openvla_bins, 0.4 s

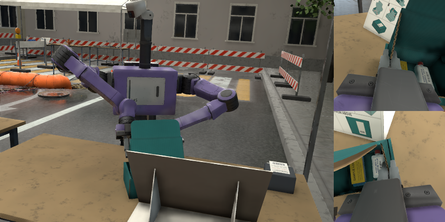R -149 172 1173, 12 90 -43, -97 2 -25, 7. L 50 187 1232, 28 46 -84, -95 0 -31, 6. Base. Camera 1388, 6 -97 -25

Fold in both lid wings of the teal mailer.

128 128 129 126 128 127 0 128 129 129 126 128 128 0 128 128 128
